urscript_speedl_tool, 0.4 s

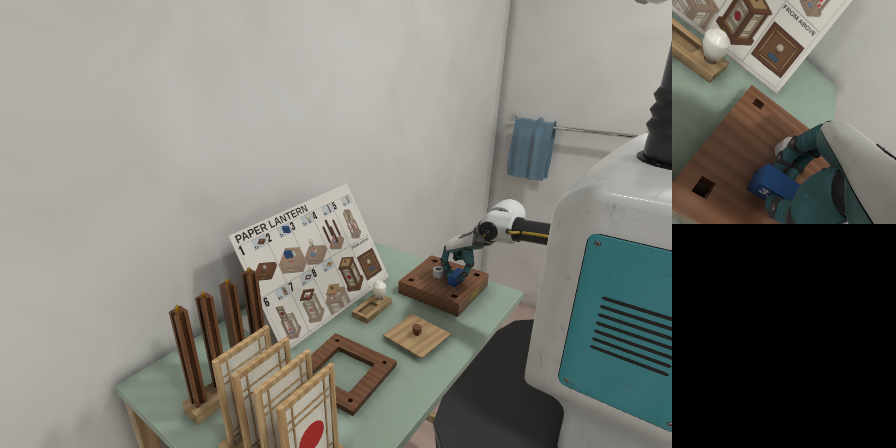R 299 651 1039, 0 100 1, -75 -1 66, 17, tips 16 32 124, 24 63 125, 6 64 125, -10 43 56, -22 42 51. Base. Camera 714, -2 43 90, 100 4 0

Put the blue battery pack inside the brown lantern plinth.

speedl(in_tool([-0.001, -0.002, 0.017, 0.00, 0.00, 0.00]), a=5)
rq_move(251)
set_thumb([0.000, 0.000, 0.000])
set_index([0.000, 0.000, 0.000])
set_middle([0.000, 0.000, 0.000])
set_ring([0.000, 0.000, 0.000])
set_little([0.000, 0.000, 0.000])
set_base([0.000, 0.000, 0.000])
